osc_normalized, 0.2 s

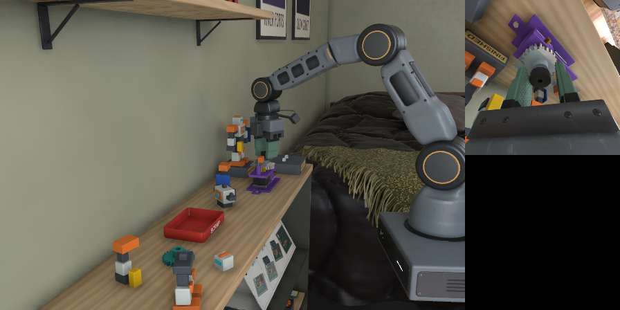R 491 -243 99, 0 0 -100, -68 74 0, 38. Camera 460 1000 414, 10 -96 -25, -99 -10 -2

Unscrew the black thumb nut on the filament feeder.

[0.005, 0.001, -0.001, 0.003, 0.003, -0.002, 1.00]
